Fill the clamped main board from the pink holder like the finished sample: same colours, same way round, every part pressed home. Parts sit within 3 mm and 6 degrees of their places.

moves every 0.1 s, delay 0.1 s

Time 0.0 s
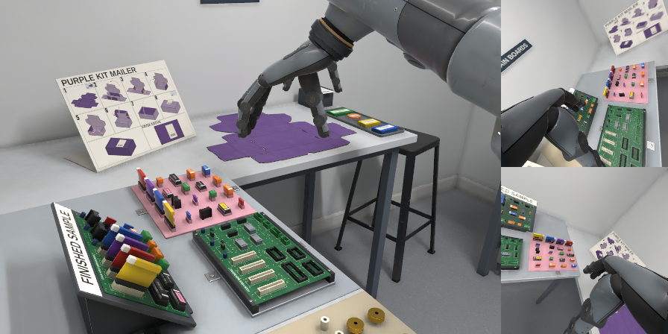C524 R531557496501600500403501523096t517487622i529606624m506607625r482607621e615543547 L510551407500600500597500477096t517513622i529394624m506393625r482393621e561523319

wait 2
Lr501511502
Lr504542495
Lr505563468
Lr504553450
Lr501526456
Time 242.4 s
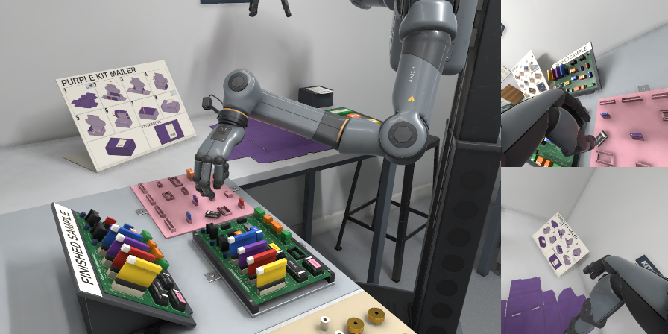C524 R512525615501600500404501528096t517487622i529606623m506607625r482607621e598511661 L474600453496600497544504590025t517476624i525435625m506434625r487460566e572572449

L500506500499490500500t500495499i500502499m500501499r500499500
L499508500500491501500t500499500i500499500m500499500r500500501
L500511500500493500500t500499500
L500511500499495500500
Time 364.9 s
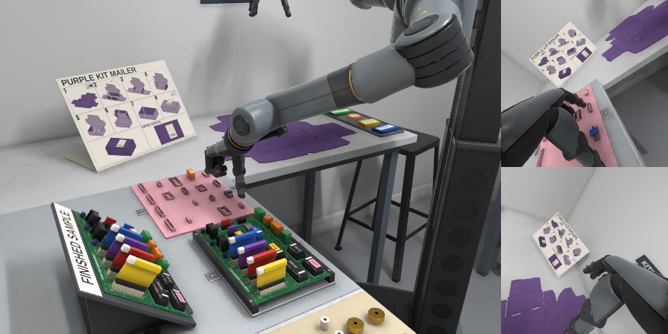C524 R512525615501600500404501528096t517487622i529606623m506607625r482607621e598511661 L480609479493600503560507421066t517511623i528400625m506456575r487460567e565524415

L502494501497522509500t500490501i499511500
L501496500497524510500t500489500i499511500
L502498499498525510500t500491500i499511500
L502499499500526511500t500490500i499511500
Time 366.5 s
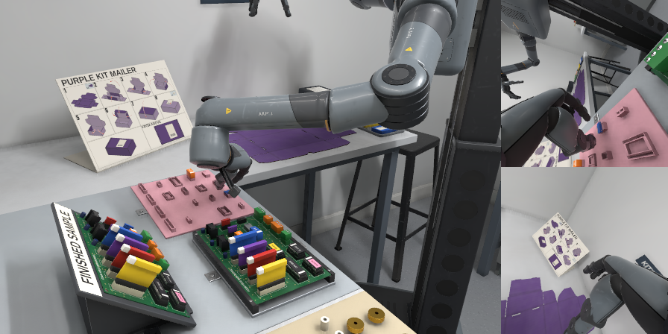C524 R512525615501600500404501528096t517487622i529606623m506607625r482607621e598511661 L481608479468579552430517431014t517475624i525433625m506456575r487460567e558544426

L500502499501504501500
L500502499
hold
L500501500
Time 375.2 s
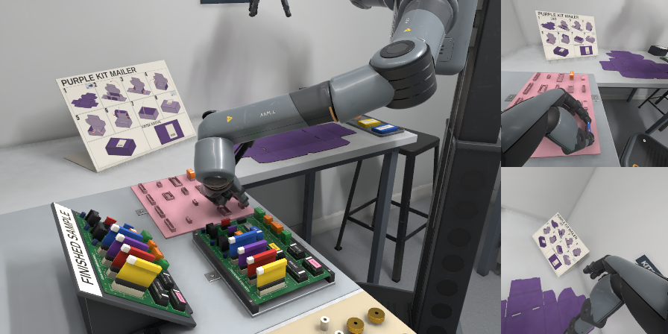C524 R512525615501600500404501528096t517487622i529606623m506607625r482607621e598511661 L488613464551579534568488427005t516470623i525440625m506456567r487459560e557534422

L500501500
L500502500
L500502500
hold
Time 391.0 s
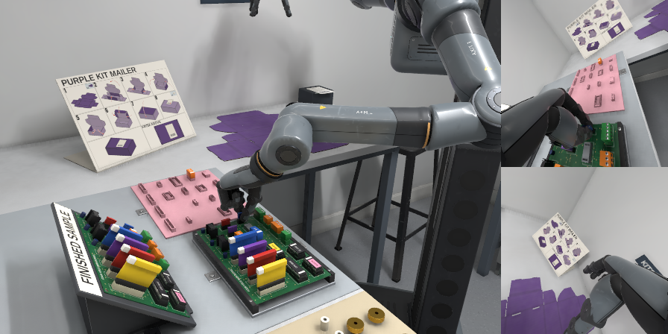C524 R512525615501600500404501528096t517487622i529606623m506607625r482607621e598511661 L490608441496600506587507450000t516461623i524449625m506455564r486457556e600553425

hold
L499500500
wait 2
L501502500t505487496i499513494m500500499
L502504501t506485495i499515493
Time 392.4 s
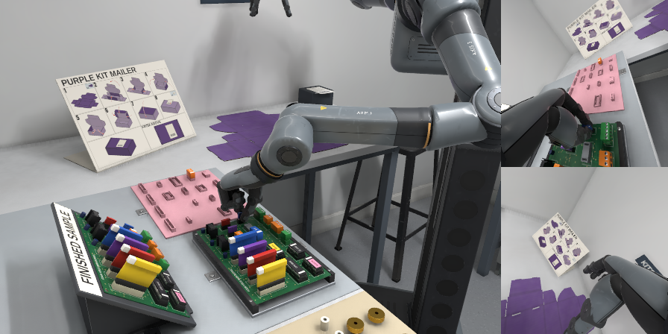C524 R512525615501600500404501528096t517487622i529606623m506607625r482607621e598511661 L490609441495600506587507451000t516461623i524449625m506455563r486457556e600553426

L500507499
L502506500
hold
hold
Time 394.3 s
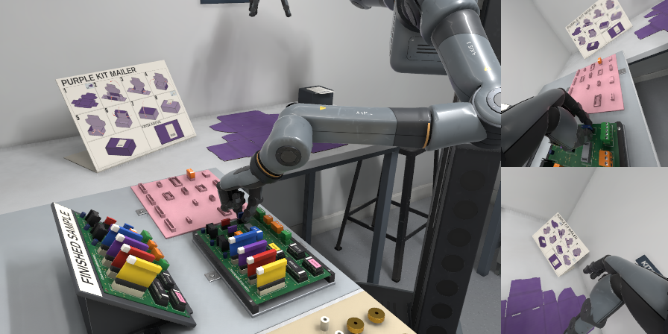C524 R512525615501600500404501528096t517487622i529606623m506607625r482607621e598511661 L490609441496600506587506451000t515464623i524446625m506455563r486457557e600553425

Lt501504500i500494500m500500506r500503507
Lm500500506r500501505
L500495499t500500501m500500506r500500504
L500486499
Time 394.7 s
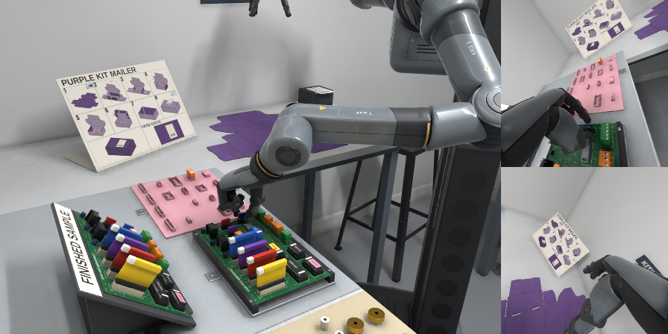C524 R512525615501600500404501528096t517487622i529606623m506607625r482607621e598511661 L490609441496600506587506451006t517469623i525438625m506456571r487460564e600553426

L500480500m500500503r500500502
L501480501t500499500
L501484501
L501491502
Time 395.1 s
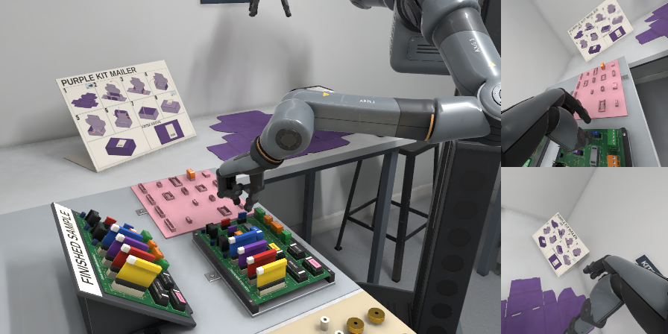C524 R512525615501600500404501528096t517487622i529606623m506607625r482607621e598511661 L490601441496600506587507450005t517469624i525438625m506456575r487460566e601551424

hold
hold
L500501500
hold
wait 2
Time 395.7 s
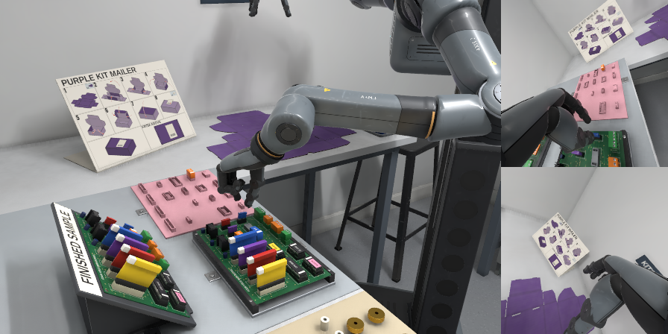C524 R512525615501600500404501528096t517487622i529606623m506607625r482607621e598511661 L490600442496600506587506450005t517469624i525438625m506456575r487460566e601550424

Lt504498500i500496501m500500501
Lt528486497i502478502m500501515r500501507
Lt546469485i505446492m500471545r500491533
Lt546453469i507430476m500419543r497450552
Lt522446458i506444472m500398514r492407532
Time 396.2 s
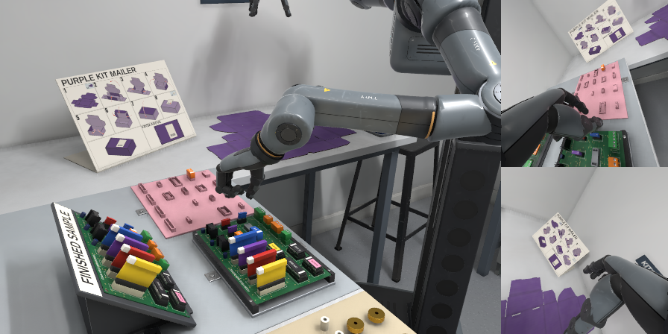C524 R512525615501600500404501528096t517487622i529606623m506607625r482607621e598511661 L490600442496600506587506450006t543457622i527415626m506455594r487461577e601550424

Lt496455463m500422487r492408501
Lt487473478r495444481
Lt492492494i500501501m500492494r498483487
Lt497506505i497523519m500521512r501505503
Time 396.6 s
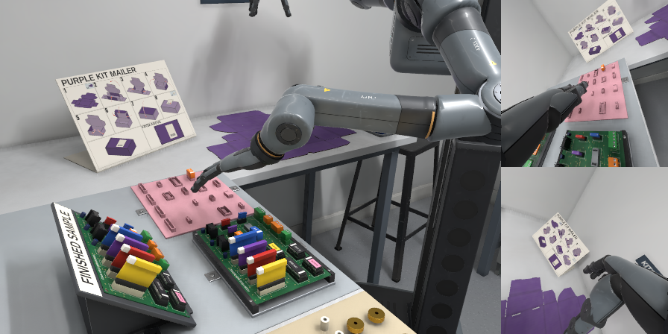C524 R512525615501600500404501528096t517487622i529606623m506607625r482607621e598511661 L490600442496600506587507450026t561399575i533360599m506354608r479362604e601550424

Lt495520512i494555529m500568515r505548517
Lt484533512i492578522m500596482r508587496
Lt472543504i493571507m500577456r507584464
Lt469539495i496544496m500537455r504551452
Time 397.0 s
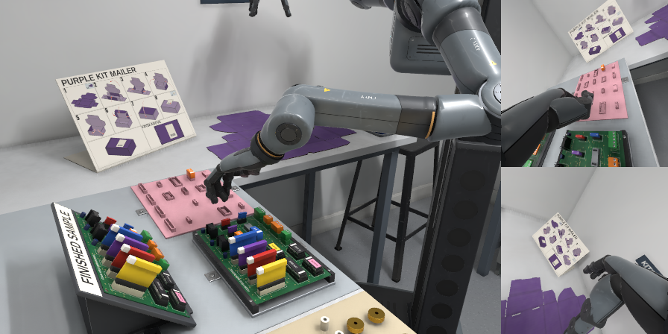C524 R512525615501600500404501528096t517487622i529606623m506607625r482607621e598511661 L490600442496600506587506450000t555416586i528409627m506419622r483409619e601550424

Lt480524494i498518496
Lt490511496i500504498m500501492r500503489
Lt490504496i501493502r500501494
L500500500501502501500t491505494r500500495
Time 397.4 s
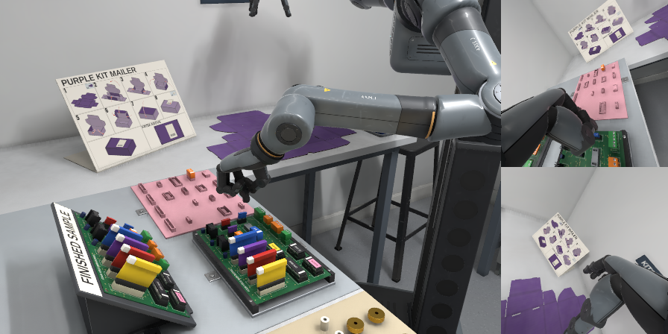C524 R512525615501600500404501528096t517487622i529606623m506607625r482607621e598511661 L490600442496600506587506450000t535452587i523461620m506456576r487460571e601550424

L500498499502507504500i501489504
L500499498505514508500t492504496
L501500497508521511500t492505495i501486506
L500502496510525513500t493506496i501485506
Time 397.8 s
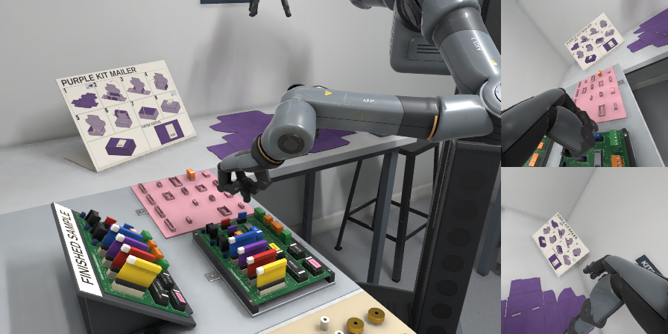C524 R512525615501600500404501528096t517487622i529606623m506607625r482607621e598511661 L490599441490599512577516439000t534454586i523464619m506456575r487460567e601550424

L499504496512526513500t493506495
L498505497511522510500i501484506
L498505498508515506500t494506496
L499505499505508503500t494506496i501483507
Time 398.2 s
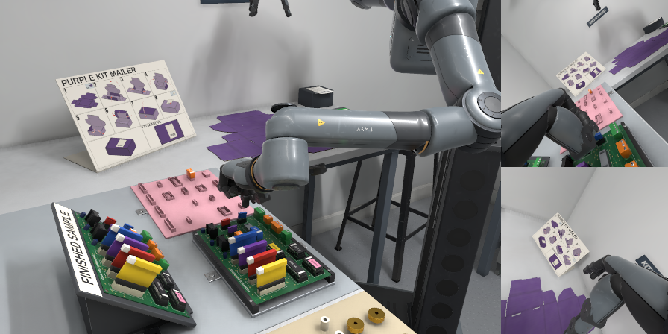C524 R512525615501600500404501528096t517487622i529606623m506607625r482607621e598511661 L489600440481593530552536422000t535456585i523464619m506456575r487460567e594555426

L501504500502504501500t495505496
L501503499t495506495
L501502499500500500500i502482507
Lt495505497
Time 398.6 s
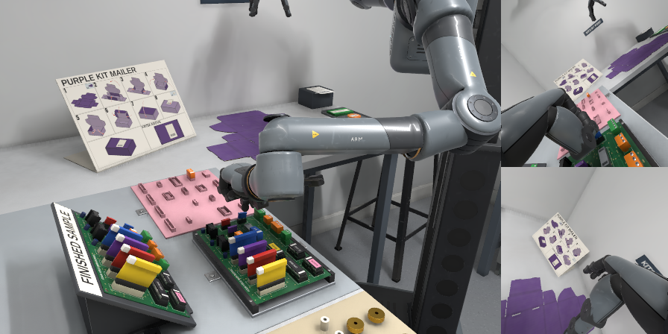C524 R512525615501600500404501528096t517487622i529606623m506607625r482607621e598511661 L489602440481591535544540420000t535456585i522466618m506456575r487460567e590556427

L500501500t495504496
Lt497501498i500496501
Li500497501
Lt497500498
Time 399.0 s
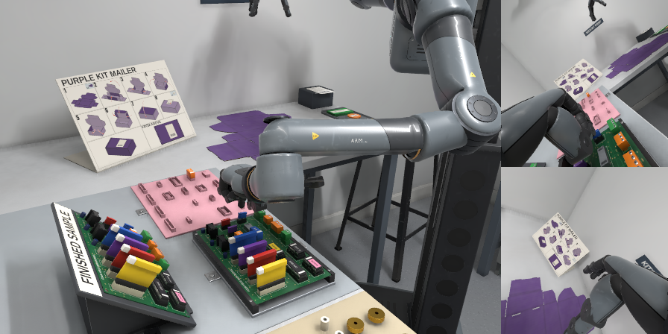C524 R512525615501600500404501528096t517487622i529606623m506607625r482607621e598511661 L489602440481591536544541420000t529459582i524448625m506456575r487460567e590556427

Lt497499499
hold
Lt498498499i500501500
Lt498498499
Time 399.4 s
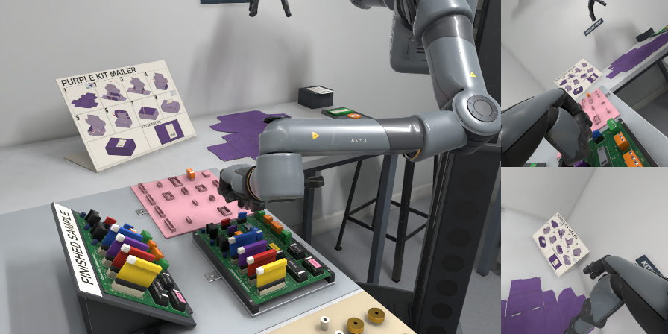C524 R512525615501600500404501528096t517487622i529606623m506607625r482607621e598511661 L489602440481591536544541420000t526459581i524446626m506456575r487460567e590556427

Li500502500
Li500504499
Li500505498
Li500505498
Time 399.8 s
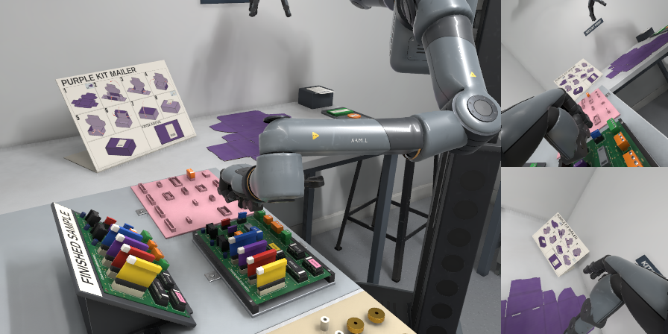C524 R512525615501600500404501528096t517487622i529606623m506607625r482607621e598511661 L489602440481591536544541420000t524457581i524449625m506456575r487460567e590556427

Lt499499500
Li500503499
hold
L500501499
L500503498i500500501
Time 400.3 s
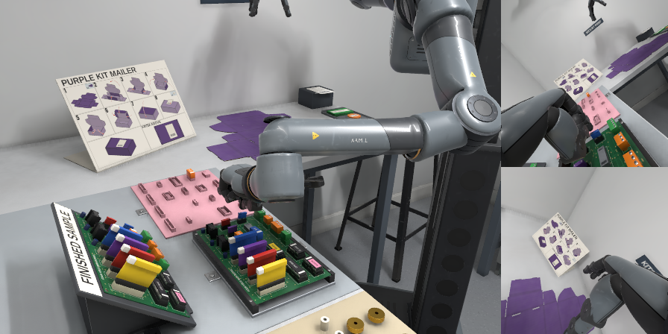C524 R512525615501600500404501528096t517487622i529606623m506607625r482607621e598511661 L489602440481591536544541420000t523456581i523455623m506456575r487460567e590556427

L500505498
L501505499i500499501
L501505500
L500506500
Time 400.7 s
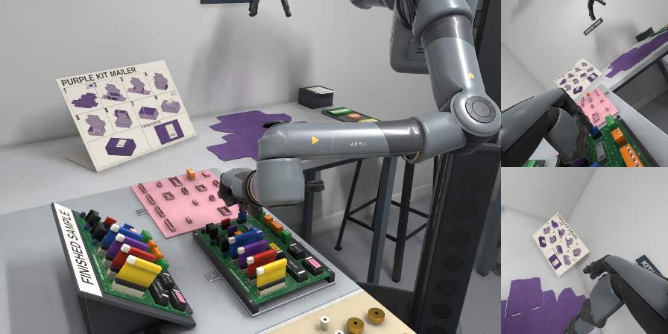C524 R512525615501600500404501528096t517487622i529606623m506607625r482607621e598511661 L489604439481591536544541420000t523456581i523453624m506456575r487460567e589557427

L500506500i500501500
L500509499i500500501
L499511499i500502499
L499513499
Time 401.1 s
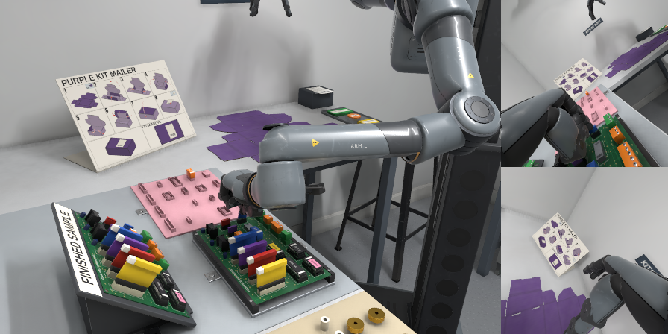C524 R512525615501600500404501528096t517487622i529606623m506607625r482607621e598511661 L489605439480591536544541420000t523456581i523453623m506456575r487460567e589557428

L500514499499500499500i500498501
Li500497501
L502512500i500498501
L502512500i500499500
L502510500i500498501
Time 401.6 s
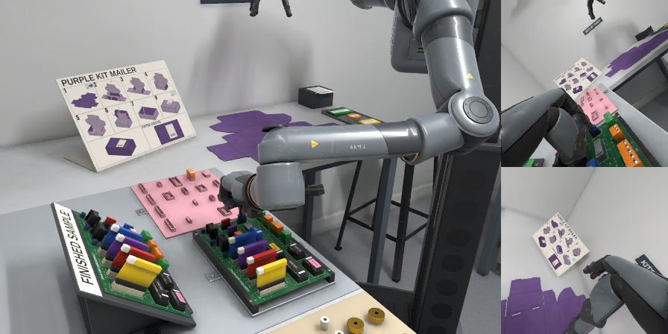C524 R512525615501600500404501528096t517487622i529606623m506607625r482607621e598511661 L489606439480591535544541420000t523456581i523453623m506456575r487460567e588557428

L501505501i500499500
L501501501i500498501
L500497501i500499500
L500493501i500498500
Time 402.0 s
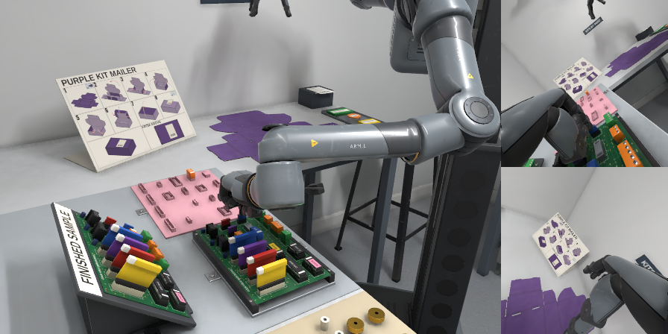C524 R512525615501600500404501528096t517487622i529606623m506607625r482607621e598511661 L489605439480591535545540420000t523456581i523453624m506456575r487460567e589557428

L500492501i500500499
L500493500i500501500
Li500499501
Li500500501
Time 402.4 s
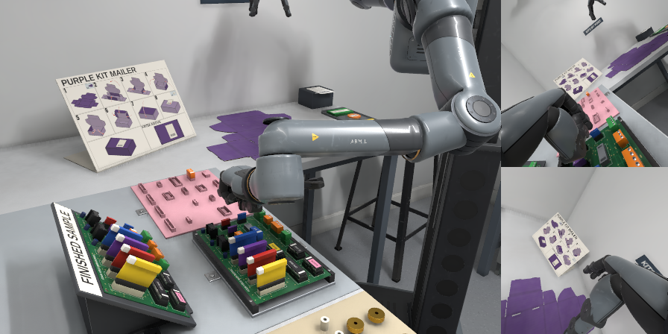C524 R512525615501600500404501528096t517487622i529606623m506607625r482607621e598511661 L489603439481592535545540420000t523456581i524452623m506456575r487460567e589557427

Li500501500
hold
L501499500
hold
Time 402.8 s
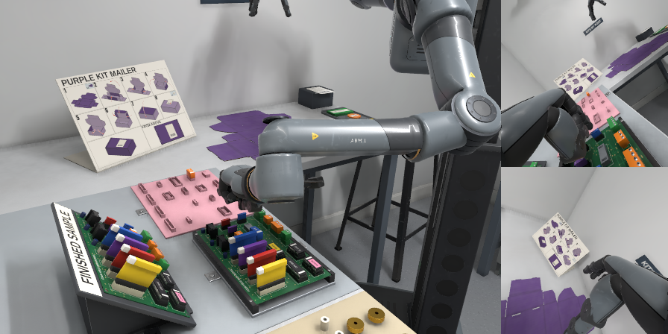C524 R512525615501600500404501528096t517487622i529606623m506607625r482607621e598511661 L489603439481592535544540420000t523456581i524452624m506456575r487460567e589556427

L500498499500497500500
L498496498500491500500
L497494497500482500500
L497494496499474500500
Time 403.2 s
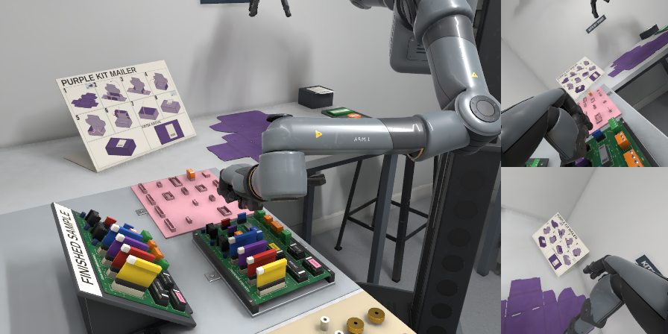C524 R512525615501600500404501528096t517487622i529606623m506607625r482607621e598511661 L489602439479592534549540423000t523456581i524452624m506456575r487460567e592557427

L497496494499468500500
L495497493499463500500
L494498494499463501500
L494497495499467502500e525507517
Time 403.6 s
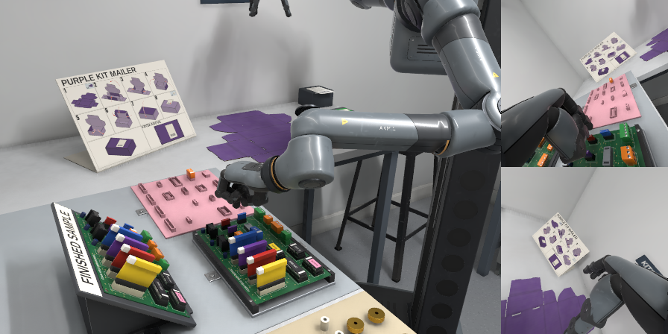C524 R512525615501600500404501528096t517487622i529606623m506607625r482607621e598511661 L487600436468592521578539451000t523456581i524452624m506456575r487460567e606557431

L494497497500470502500e515525534
L494499498500470502500e504544559
L493500498499468501500e492549576
L492500498499465500500e479543584
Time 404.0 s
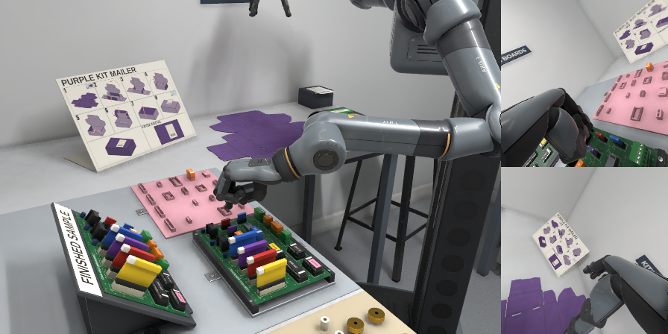C524 R512525615501600500404501528096t517487622i529606623m506607625r482607621e598511661 L484599433459591504591541492000t523456581i524452624m506456575r487460567e613567445

L491501497499463500500e471532580
L491503497500462500500e468520566
L490503496500461500500e467511549
L491503496499463500500e468506530
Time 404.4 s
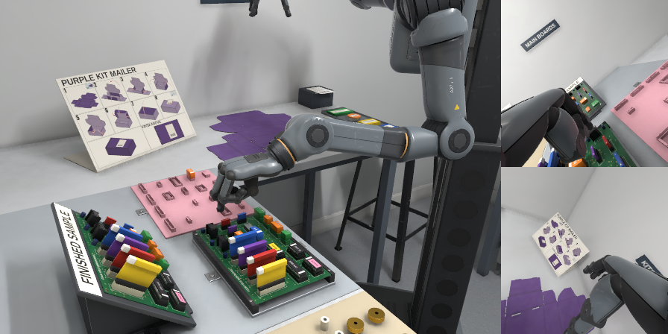C524 R512525615501600500404501528096t517487622i529606623m506607625r482607621e598511661 L481599429462591484582541539000t523456581i524452624m506456575r487460567e603581476

L491503496499465500500e469504512
L493503497499472500500e474502498
L495502497499481500500e482501491
L497503497499489500500e491500489
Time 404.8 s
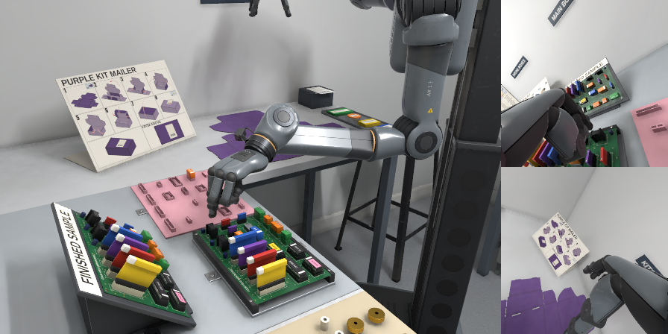C524 R512525615501600500404501528096t517487622i529606623m506607625r482607621e598511661 L479600427474591468554541573000t523456581i524452624m506456575r487460567e590582482

L499504498500495501500
L500503499e500499491
L501503500e502499489
Le502499489
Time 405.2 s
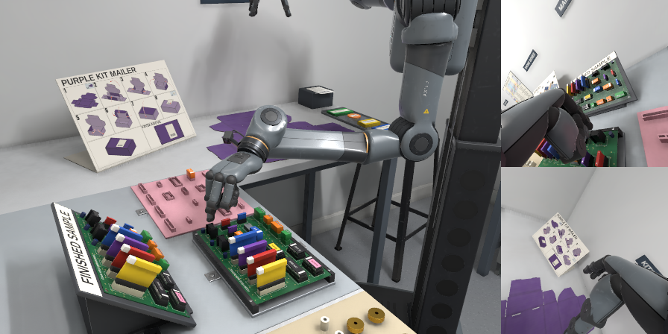C524 R512525615501600500404501528096t517487622i529606623m506607625r482607621e598511661 L478602426476591465545542579000t523456581i524452624m506456575r487460567e588582479

Le501499490
L500500500500500500500
hold
hold
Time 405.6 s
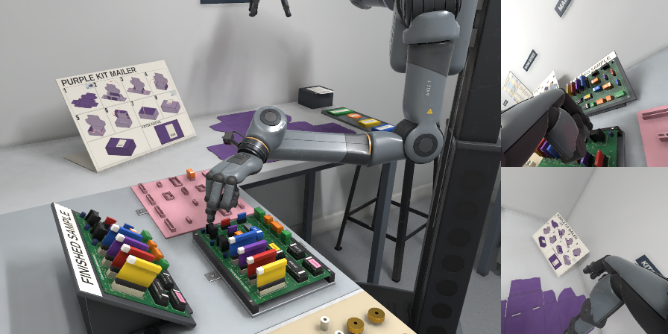C524 R512525615501600500404501528096t517487622i529606623m506607625r482607621e598511661 L478602426476591465546542578000t523456581i524452624m506456575r487460567e589582475

L500501500
L500503501e500499494
L500506501e502499491
L500506500e502499490
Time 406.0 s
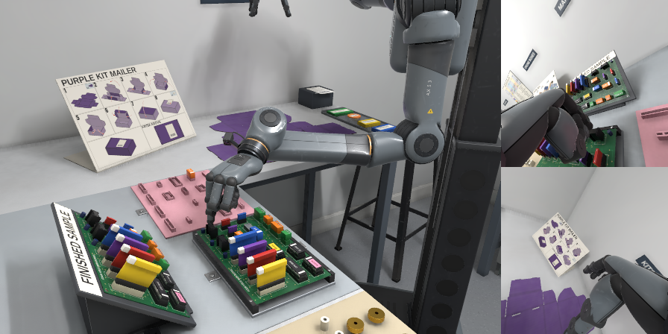C524 R512525615501600500404501528096t517487622i529606623m506607625r482607621e598511661 L478603426476591465546542579000t523456581i524452624m506456575r487460567e589582474

L500505500e501498490
L500505500e501498490
L500505501e502498491
L501506500i500502499e502498491
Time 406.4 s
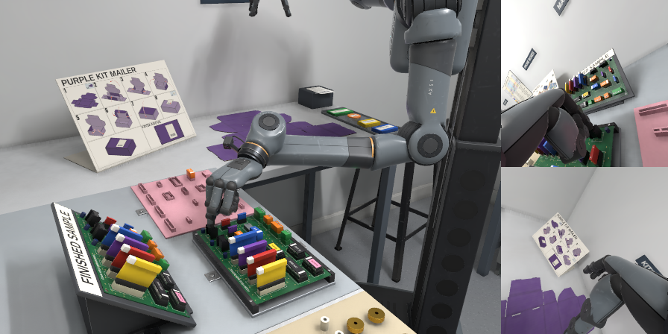C524 R512525615501600500404501528096t517487622i529606623m506607625r482607621e598511661 L478605426476591465545542578000t523456581i524452624m506456575r487460567e590581470

L501509500e502498491
L500511500e501498491
L500513500i500503499e501498492
L500514500e501499496
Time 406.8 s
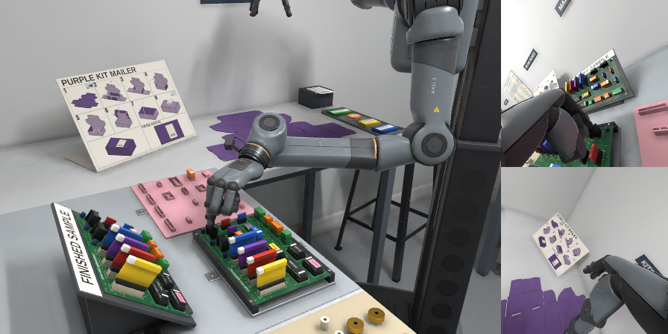C524 R512525615501600500404501528096t517487622i529606623m506607625r482607621e598511661 L478605427475590465545543578000t523456581i524449625m506456575r487460567e591580466

L500516499i500505499e501500499
L500516499
L500516500i499506498
L500515500i499508497
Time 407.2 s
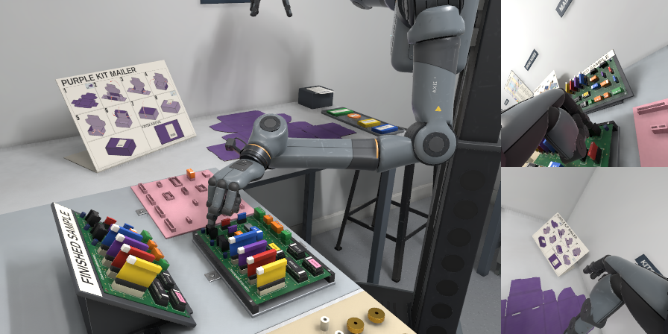C524 R513525615501600500404501528096t517487622i529606623m506607625r482607621e598511661 L478606427474590464545544578000t523456581i524449625m506456575r487460567e591580464

L500514500
L499510499i499510496
L498504497i499509497
L498499496
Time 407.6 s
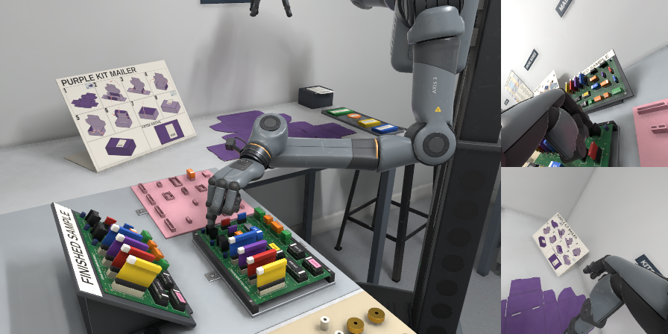C524 R512525615501600500404501528096t517487622i529606623m506607625r482607621e598511661 L478605427475590464545543578000t523456581i524448625m506456575r487460567e591580465

L499495497i499509497
L500492499i499509496
L501491500i500506498
Li500499500
